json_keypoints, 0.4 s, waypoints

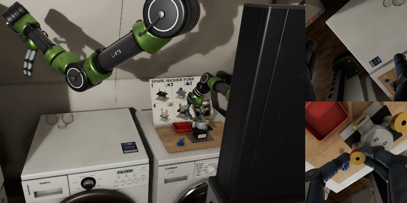R 626 -65 135, -2 -5 -100, -46 -89 6, 18, tips 0 -18 144, 12 16 146, -12 19 147. L 516 680 467, 10 2 -99, 81 -58 7, 126, tips 0 75 145, 12 -74 147, -12 -74 147. Base. Camera -576 375 772, 91 -15 -40, -15 -99 3
{"right": {"points": [628.2, -58.1, 255.0, 634.4, -47.7, 134.1, 617.0, -81.4, 136.3], "thumb": [0.0, -17.5, 144.0], "index": [11.5, 16.4, 145.6], "middle": [-11.5, 18.7, 146.5]}, "left": {"points": [504.4, 678.0, 586.4, 575.9, 638.0, 472.4, 457.0, 722.2, 461.8], "thumb": [0.0, 75.2, 145.4], "index": [11.5, -74.1, 146.5], "middle": [-11.5, -74.1, 146.5]}, "base": [0.0, 0.0, 0.000]}

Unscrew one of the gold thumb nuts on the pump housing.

{"right": {"points": [619.0, -56.8, 254.8, 616.9, -52.8, 134.4, 628.4, -72.5, 135.7], "thumb": [0.0, -8.1, 141.1], "index": [11.5, 10.7, 144.1], "middle": [-11.5, 9.1, 143.5]}, "left": {"points": [504.9, 678.1, 586.1, 576.4, 638.1, 472.0, 457.5, 722.3, 461.5]}, "base": [0.0, 0.1, 0.000]}
